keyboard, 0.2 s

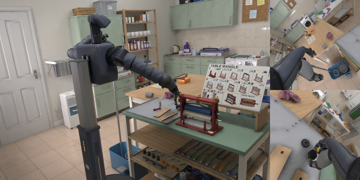R 321 636 1769, 2 100 0, 73 -1 68, 30, tips 15 16 125, 16 78 126, 7 43 75, -10 41 66, -21 39 59. L -243 189 2083, 0 100 0, -74 0 -67, 75, tips 15 -2 125, 24 -92 125, 6 -92 126, -10 -40 66, -21 -40 59. Base. Camera 701, -2 26 97, 100 8 0

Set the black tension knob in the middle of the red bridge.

R> f6 x1
